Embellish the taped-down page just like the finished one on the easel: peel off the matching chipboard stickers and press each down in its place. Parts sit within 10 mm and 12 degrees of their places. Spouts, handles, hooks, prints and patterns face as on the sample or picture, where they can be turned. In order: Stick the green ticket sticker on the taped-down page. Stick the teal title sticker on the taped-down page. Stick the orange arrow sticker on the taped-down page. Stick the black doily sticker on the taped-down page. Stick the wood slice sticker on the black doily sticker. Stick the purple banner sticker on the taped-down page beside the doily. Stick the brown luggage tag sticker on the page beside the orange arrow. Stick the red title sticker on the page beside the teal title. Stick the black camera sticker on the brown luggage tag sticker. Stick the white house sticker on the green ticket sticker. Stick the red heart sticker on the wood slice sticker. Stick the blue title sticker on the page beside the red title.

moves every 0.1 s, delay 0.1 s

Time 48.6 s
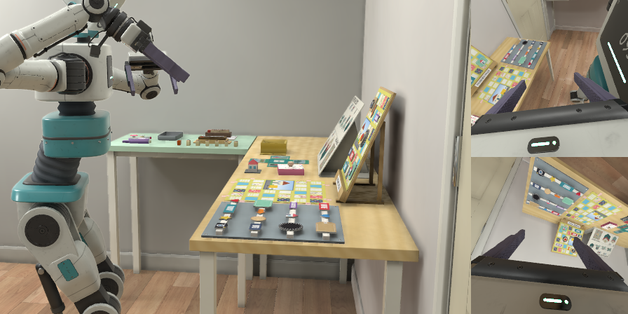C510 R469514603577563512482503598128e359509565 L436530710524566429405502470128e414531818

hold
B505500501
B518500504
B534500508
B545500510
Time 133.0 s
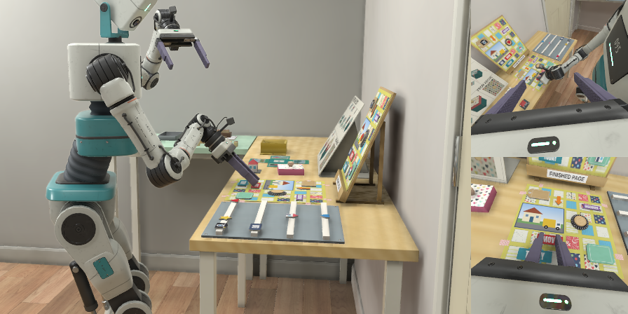C510 R519604709571570491486501401030e450581647 L461510749539565435413503450128e410522835

R500492495
R499487488500500501520
R498487475
R500489465
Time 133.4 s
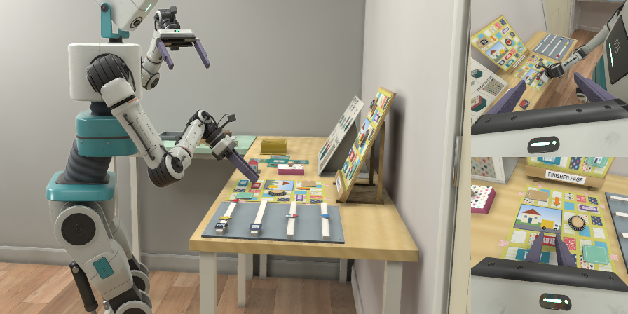C510 R519601706569571490486500401030e451581646 L462510749539565435413502450128e411522835

R503491456e498499462
R507492450e498497456
R511494449e496495455
R513495449e494492456
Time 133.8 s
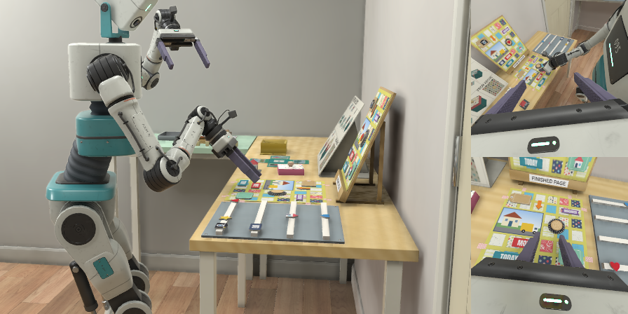C510 R520596688569571491486500401050e450580630 L462510749539565435413502450128e411522835

R514495449
R512497449
R510498448
R506498447
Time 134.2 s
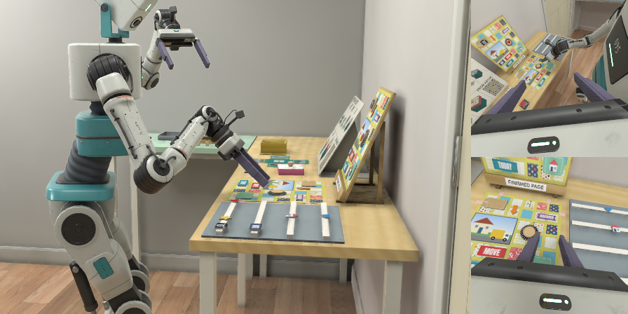C510 R525595665569572490486500401050e446576611 L462510749539565435413502450128e411522835

R500498447e478477453
R494499448e474472452
R487499449
R482499452
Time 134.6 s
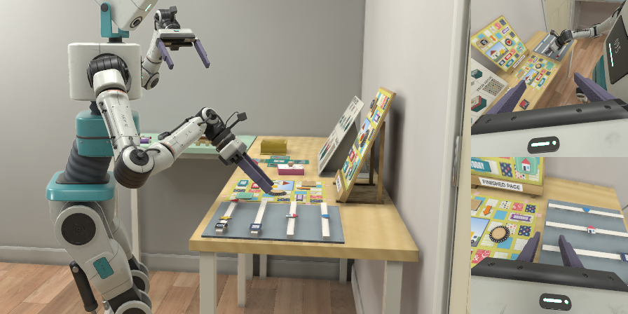C510 R526594642569571491486500401050e436566590 L462510749539565435413502450128e410522835

R481500461
R483501469e479455469
R483501473
R483501475500500501500e476466483
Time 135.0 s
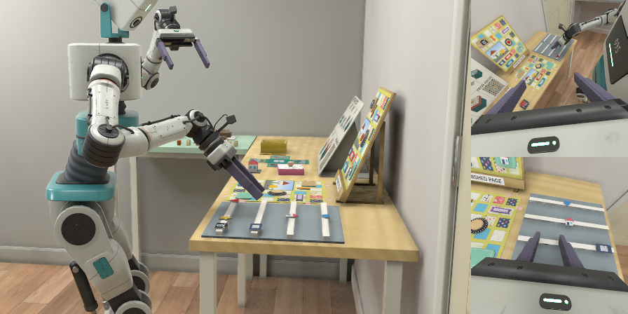C510 R518594625569571491486500401050e423548573 L462510749539565435413502450128e411522835

R482501477e465490494
R482501475e456508503
R480502472
R476502465e441509513
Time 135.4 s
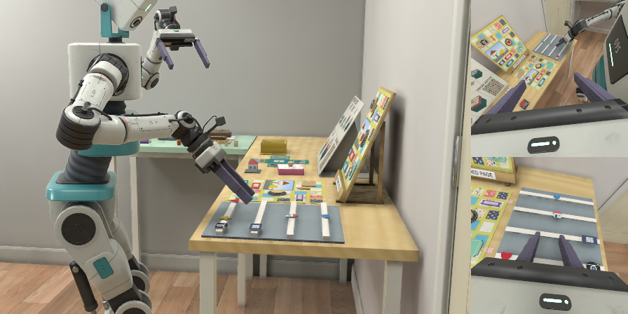C510 R510594615569572491487501401050e408541570 L462510749539565435413502450128e410522835

R473502458e434513523
R474503455e439515529
R478505457e453513529
R485506464e470514525
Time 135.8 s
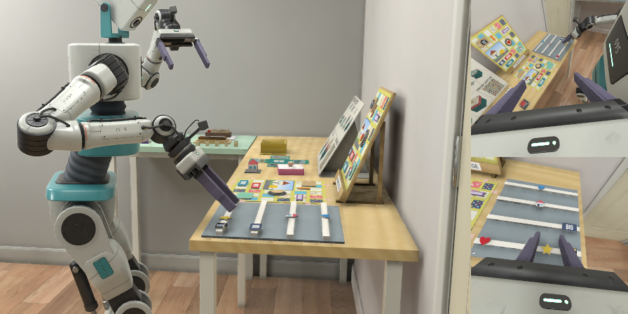C510 R499595598569572491487501401050e382546578 L462510749539565435413502450128e411522835

R491506472e483514520
R495507482e492512513
R497506491e497509508
R499503497
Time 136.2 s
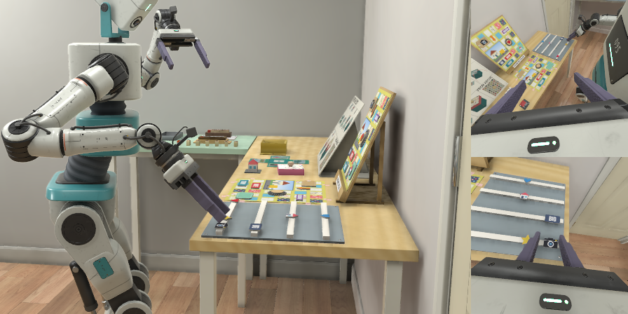C510 R494598585569572491487500401050e373551587 L462510749539565435413502450128e411522835

hold
hold
R501504500e501505504
R501507500e501510507
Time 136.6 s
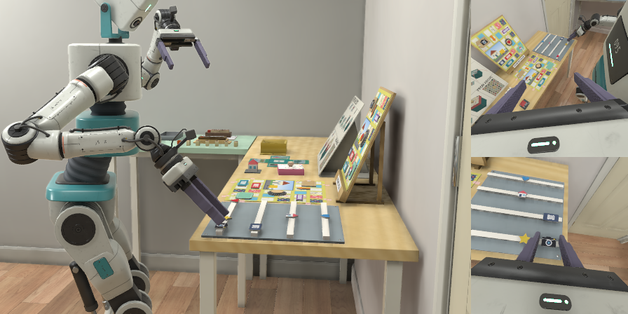C510 R494598584569572491486500401050e372552588 L462510749539565435413502450128e411522835

R500508500e501511508
R500507500e500510508
Re501506505
R500501500
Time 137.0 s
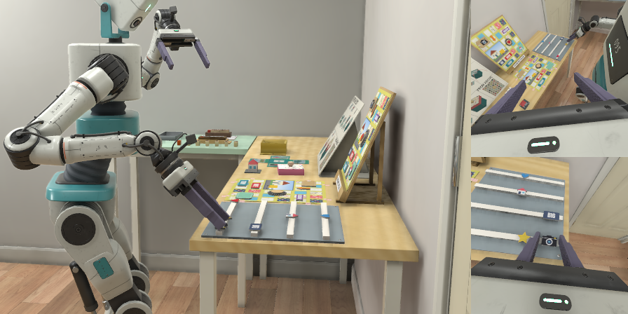C510 R494601584569572491486500401050e373556591 L462510749539565435413502450128e411522835

hold
R500501500500500500474
hold
hold
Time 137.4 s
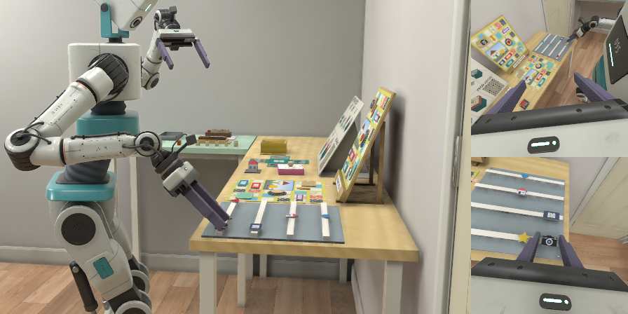C510 R494601584569572491486500401048e373557592 L462510749539565435413502450128e411522835

hold
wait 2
R501498502
R502495505
R506491511
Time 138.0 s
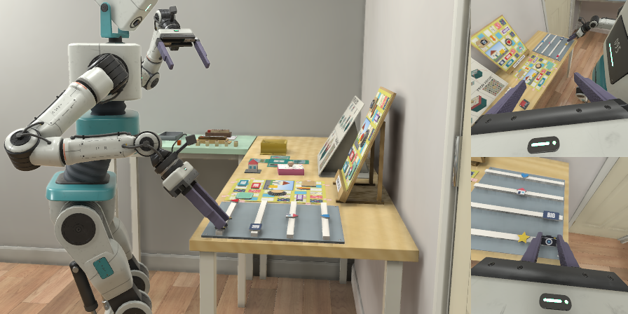C510 R494601584569572491486500401039e373557592 L462510749539566435413502450128e411522835

R510490518
R516491528
R520492536
R522492541
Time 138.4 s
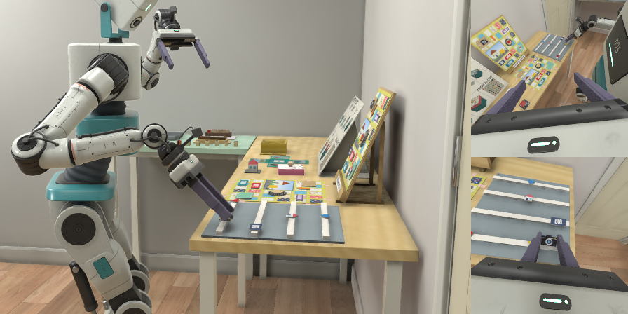C510 R499597592569572490486500401039e378560591 L462510749539566435413502450128e411522835

R524493544
R525494546
R525495547
R525497547
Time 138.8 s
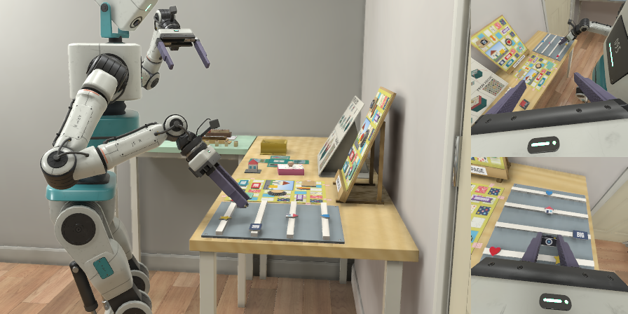C510 R509594611569572490486500401039e396569591 L462510749539566435413502450128e411522835

R525498547
R525498547
R525498547
R525499547
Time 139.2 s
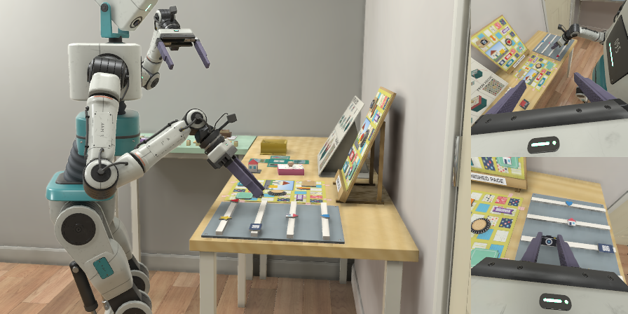C510 R520593631569572490486499401039e419578599 L462510749539566435413502450128e411522835

R525499547
R524499547
R524500547
R525501547
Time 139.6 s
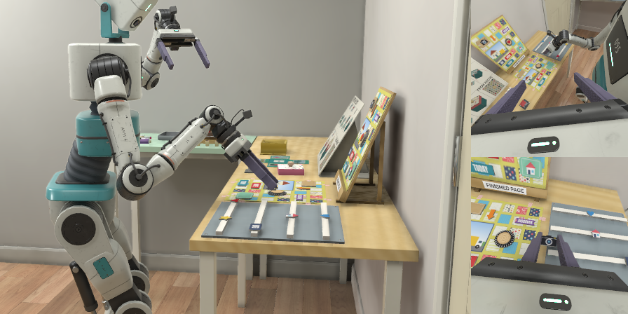C510 R531593652569572490486500401039e436582615 L462510749539566435413502450128e411522835

R525501546
R525501546
R525502546e525491536
R524503546e524488535
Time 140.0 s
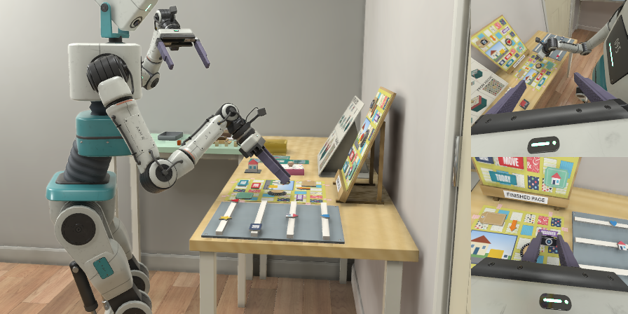C510 R542593672569572490486499401039e449581633 L462510749539566435413502450128e411522835

R524504546501500500500
R524505547
R525505546
R524507544
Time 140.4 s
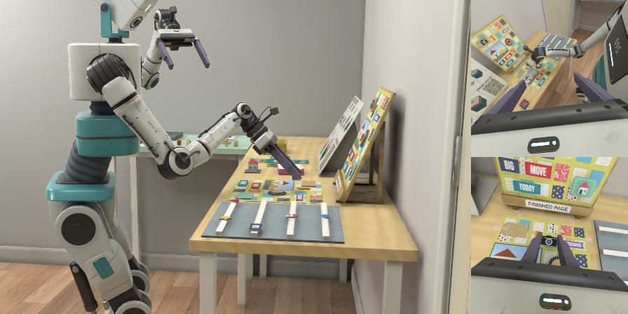C510 R553595693568572490485500401039e459575650 L462510749539566435413502450128e411522835

R522509540
R517511533
R513512525
R508511515
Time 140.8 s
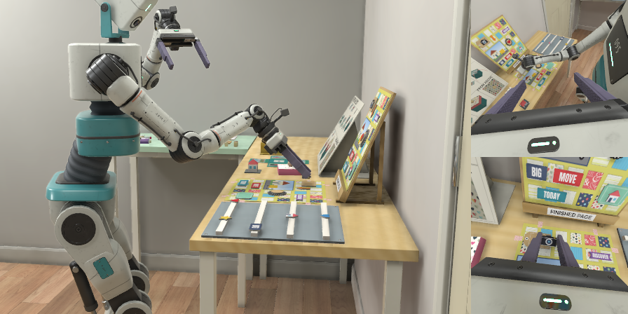C510 R563598710569572490486499401039e465566665 L462510749539566435413502450128e411522835

R504509507
R501506502
hold
hold
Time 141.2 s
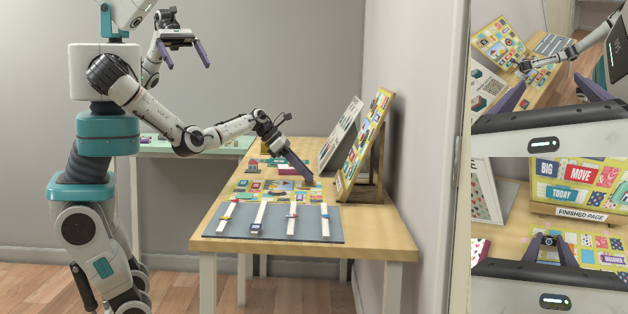C510 R565601715569572490486500401039e466563668 L462510749539566435413502450128e411522835

hold
hold
R500504499
R500506499
R500506499
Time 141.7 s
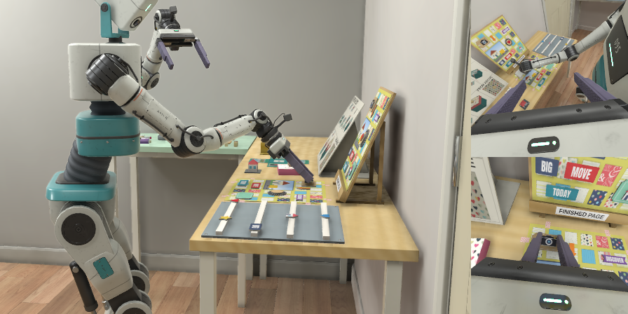C510 R565603714569572490486500401039e466563668 L462510749539565435413502450128e411522835

R500504500500500500510
R500503500500500500507
hold
hold
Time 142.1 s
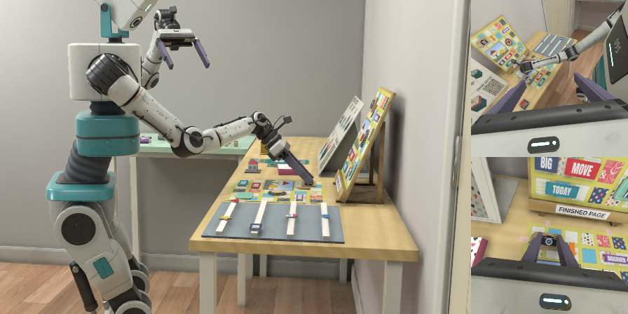C510 R565604714569572490486500401039e465564668 L462510749539565435413502450128e411522835

hold
hold
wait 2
R500492500
R499484500500500500471
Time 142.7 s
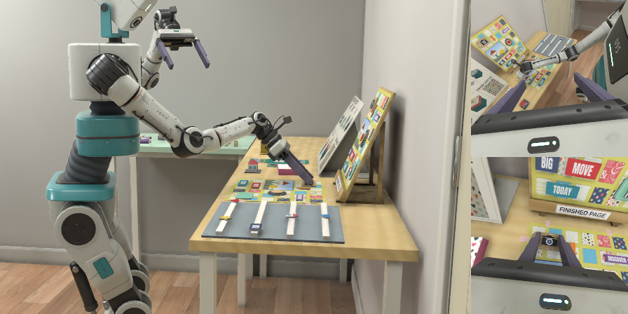C510 R565604714569572490486500401045e465564668 L462510749539565435413502450128e411522835

R500485500
hold
hold
hold
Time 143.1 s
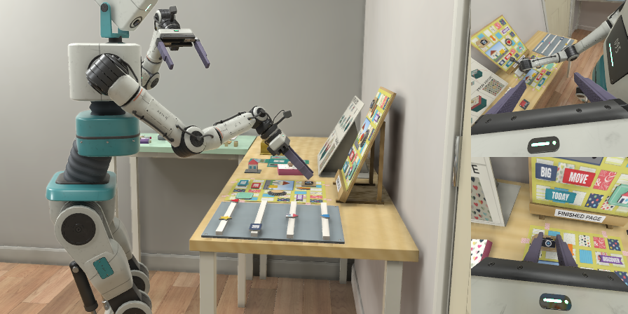C510 R565599714569572491486500401023e466563668 L462510749539565435413502450128e411522835

hold
R500501501
R500506500
R499512500
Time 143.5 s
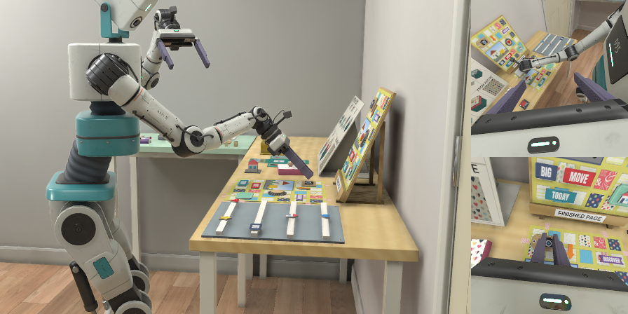C510 R565600714569572490486500401016e466563668 L462510749539565435413502450128e411522835

R497515500
R496513501
R496510501
hold
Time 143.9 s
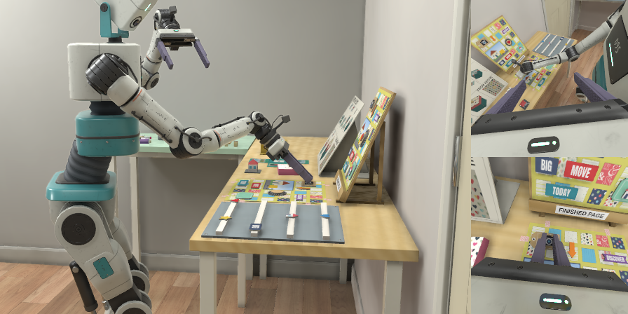C510 R564603714570570490486500401016e465565668 L461510749539565435413502450128e411522835

hold
R499504500500500503500
R501498498
R501492493500500503500
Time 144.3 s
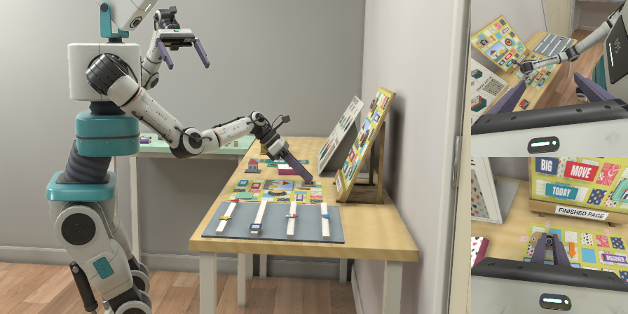C510 R564603714570571490486500401016e465565668 L462510749539565435413502450128e411522835

R499486486500500502527
R495486477501500503500e502506480
R492489467501500504500
R491491457501500505500
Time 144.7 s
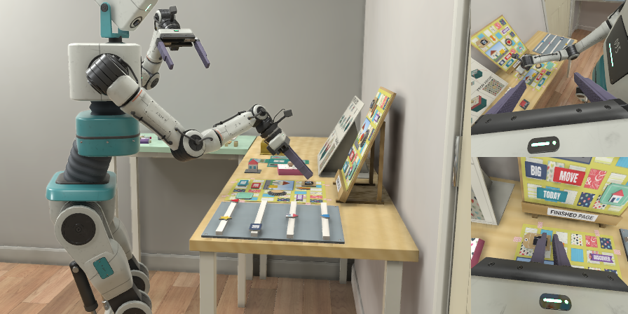C510 R563598706567574491486500401016e466566663 L462510749539565435413502450128e411522835

R489493451501500506500
R489495449500500507500
R489496449500500507500
R489497448501501507500
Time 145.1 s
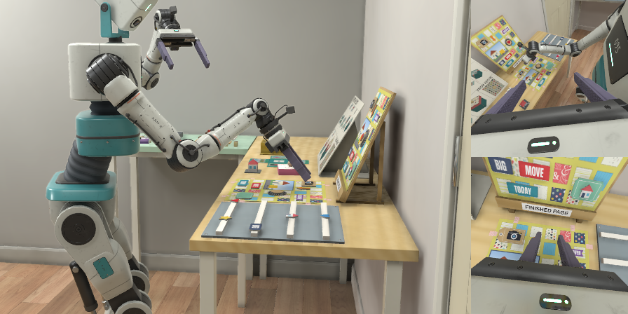C510 R558595685560580492487500401043e464571650 L462510749539565435413502450128e410522835

R488498448501501506500
R488499448500500506500
R488500448500500507500
R489500449501500507500e496498468
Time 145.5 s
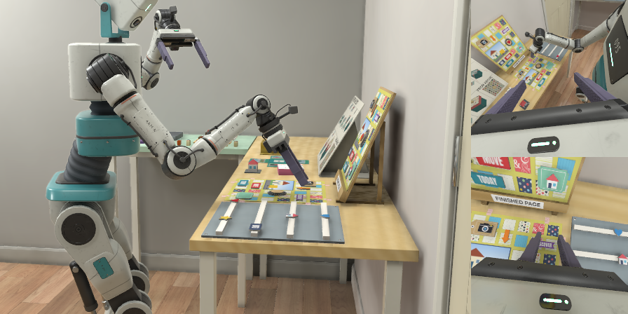C510 R553594662552585493487500401043e461573636 L462510749539565435413502450128e410522835

R489500449501501506500
R488501448500501506500
R488502449500500507500
R488503449500500507500
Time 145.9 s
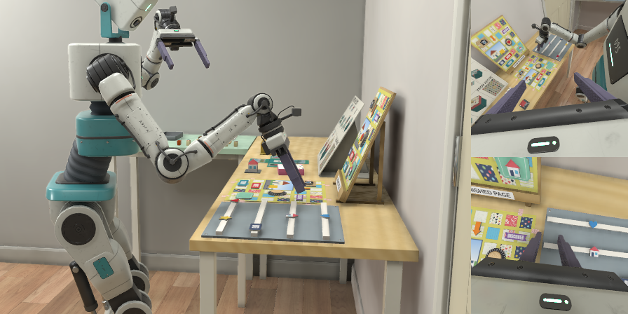C510 R548594640544590494486500401043e458573622 L462510749539565435413502450128e410522835

R489504449501500506500
R489505451501500506500
R489506454500500506500
R491506462500501505500
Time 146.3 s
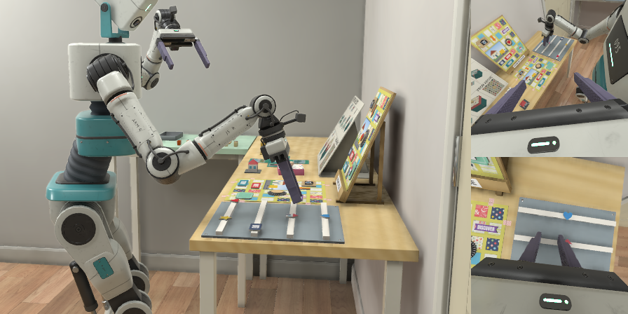C510 R543596618535593496487501401043e455570611 L462510749539565435413502450128e410522835

R494507471500501504500
R496507482
R498506490500500501500
R499504496
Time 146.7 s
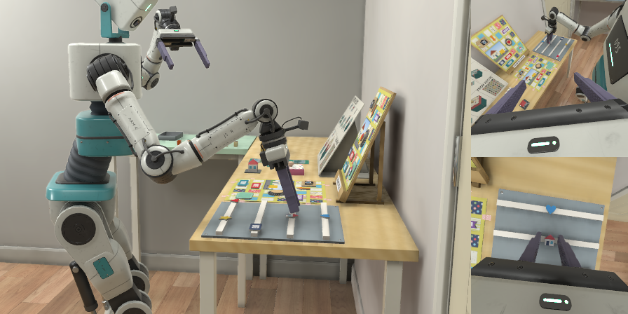C510 R540599607531595496486500401043e452568605 L462510749539565435413502450128e410522835

hold
hold
hold
R500504501
R500507501
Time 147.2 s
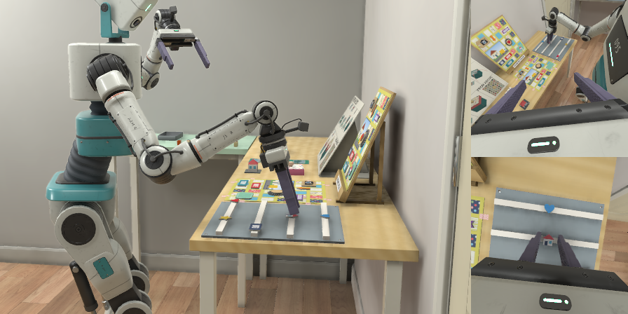C510 R540600606531595496486500401043e452569604 L462510749539565435413502450128e411522835

R500508501
R501506500
R500503500
R500501500
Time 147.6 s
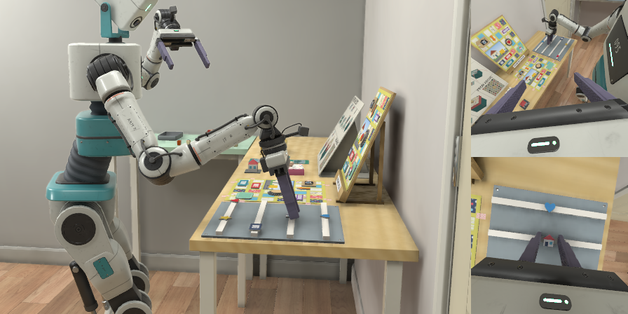C510 R540603607530595496486500401043e451569605 L462510749539565435413502450128e411522835

R500501500500500500474
hold
hold
hold
hold
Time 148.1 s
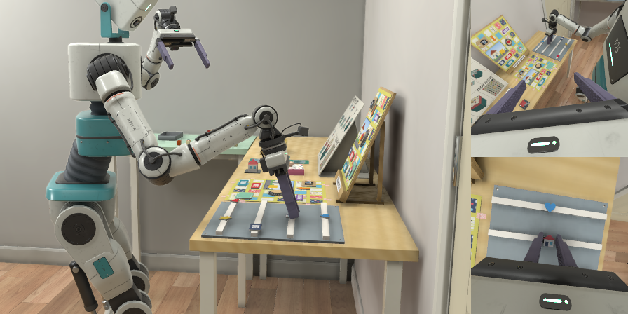C510 R540602607531595496486500401032e451570605 L462510749539565435413502450128e411522835

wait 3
R500498501
R499494503
R496489509
R493487516
R488488526
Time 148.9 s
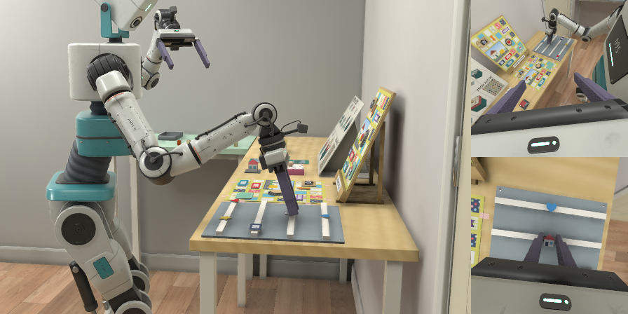C510 R539600608531595496486500401032e451569605 L462510749539566435413502450128e411522835

R485489534
R482491541
R480493545
R479496547
